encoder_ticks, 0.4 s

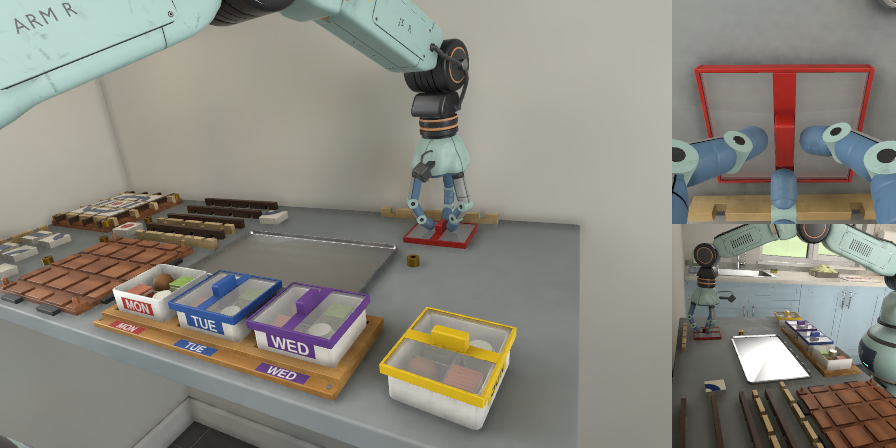R joints 1 57 51 1 61 -76, 673 -13 886, 6 2 -100, 28 96 3, 26, tips 0 -21 146, 18 10 147, -18 10 146. Torso joints 279. Base. Camera 63 -368 1146, 66 67 -34, 68 -73 -11
2064,2695,2630,2064,2741,1187,26,0,-21,146,18,10,147,-18,10,146,279,0,0,2048

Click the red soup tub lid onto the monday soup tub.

2064,2695,2630,2064,2740,1187,13,0,-14,146,12,7,147,-12,7,146,279,0,0,2048
